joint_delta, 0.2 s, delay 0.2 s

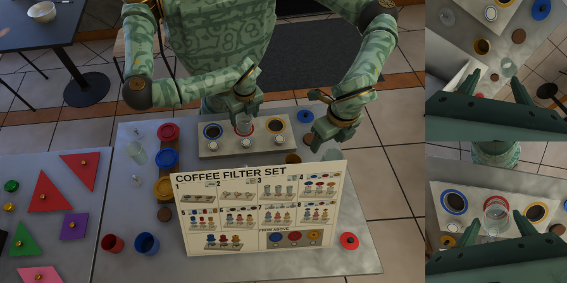R joints 86 15 -96 111 110 -103 118, 353 -7 93, 0 0 -100, -19 98 0, 72. L joints 93 26 -84 74 124 -115 96, 564 164 182, -1 0 -100, -19 98 0, 66. Torso joints 368. Base. Camera 867 -176 838, -52 5 -85, 24 97 -9

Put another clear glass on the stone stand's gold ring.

R588550528558607477510500 L442552514496436545418514 B500500500
